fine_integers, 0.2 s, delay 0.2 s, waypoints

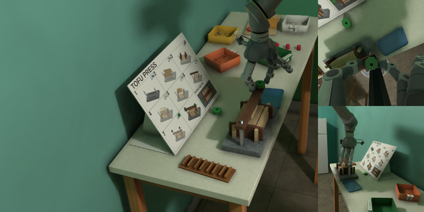R 516 -113 144, 0 0 -100, -38 -93 0, 50, tips 0 -38 176, 30 121 160, 0 35 178, -30 122 159. Base. Camera -20 1197 1015, 51 -66 -55, -83 -54 -12
51647,-11277,14420,30805,-6049,-24,4956,0,-3766,17583,3034,12111,16023,0,3520,17812,-3034,12208,15923,0,0,0

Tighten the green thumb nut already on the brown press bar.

51596,-11311,14437,30439,7646,-9,5064,0,-3816,17574,3034,12499,15713,0,3597,17802,-3034,12395,15783,79,0,5
